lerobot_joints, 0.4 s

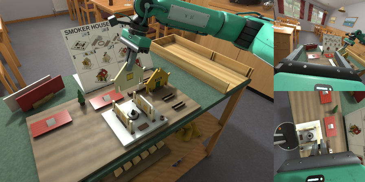R joints 80 51 -69 97 -85 88 -31, 624 -244 205, 8 33 -94, 97 -24 0, 8. L joints 20 72 -17 143 32 -30 -127, 513 218 318, 82 -57 -7, -57 -82 8, 110. Torso joints 580. Base. Camera 254 121 525, 51 -57 -64, -75 -67 -1
{"right_j1.pos": 80.3, "right_j2.pos": 50.9, "right_j3.pos": -68.5, "right_j4.pos": 97.1, "right_j5.pos": -84.5, "right_j6.pos": 87.5, "right_j7.pos": -30.8, "right_grip.pos": 7, "left_j1.pos": 20.5, "left_j2.pos": 72.0, "left_j3.pos": -17.4, "left_j4.pos": 142.9, "left_j5.pos": 32.1, "left_j6.pos": -29.9, "left_j7.pos": -127.3, "left_grip.pos": 100, "t1.pos": 580.4, "forward.pos": 0.0, "left.pos": 0.0, "turn_left.pos": 0.0}

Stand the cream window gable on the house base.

{"right_j1.pos": 79.9, "right_j2.pos": 48.6, "right_j3.pos": -70.5, "right_j4.pos": 100.4, "right_j5.pos": -86.0, "right_j6.pos": 84.9, "right_j7.pos": -25.6, "right_grip.pos": 0, "left_j1.pos": 20.6, "left_j2.pos": 72.0, "left_j3.pos": -17.4, "left_j4.pos": 143.0, "left_j5.pos": 32.2, "left_j6.pos": -30.0, "left_j7.pos": -127.3, "left_grip.pos": 100, "t1.pos": 580.0, "forward.pos": 0.0, "left.pos": 0.0, "turn_left.pos": 0.0}
